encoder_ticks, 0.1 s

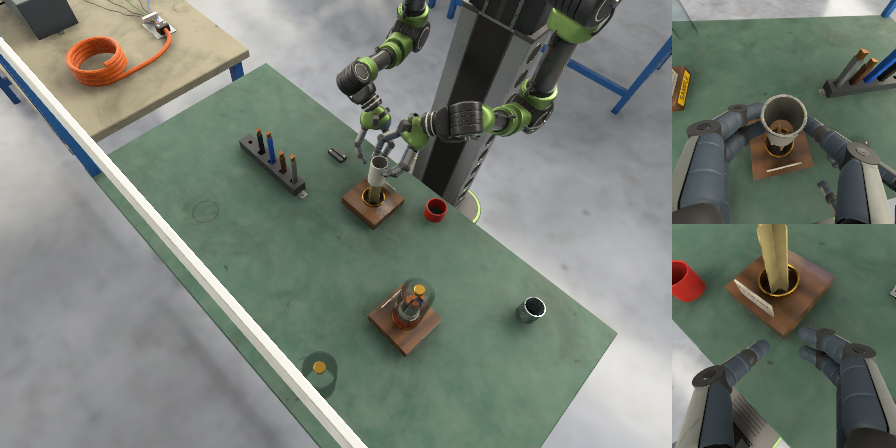R joints -11 -16 120 55 -94 49, 408 -14 64, 49 47 -73, 70 -71 1, 31, tips 0 -25 145, 12 24 147, -12 24 146. L joints -8 -14 135 46 -80 74, 485 72 182, 74 -20 -65, -26 -97 0, 38, tips 0 27 145, 12 -28 146, -12 -27 146. Torso joints 661. Base. Camera 1062 469 1039, -37 -35 -86, -72 69 3
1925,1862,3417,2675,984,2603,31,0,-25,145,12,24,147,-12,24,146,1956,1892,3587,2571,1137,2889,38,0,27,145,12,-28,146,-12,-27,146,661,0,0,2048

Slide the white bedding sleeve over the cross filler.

1925,1862,3417,2675,984,2603,31,0,-25,145,12,24,147,-12,24,146,1951,1891,3577,2563,1136,2891,23,0,7,138,12,-7,140,-12,-9,141,661,0,0,2048
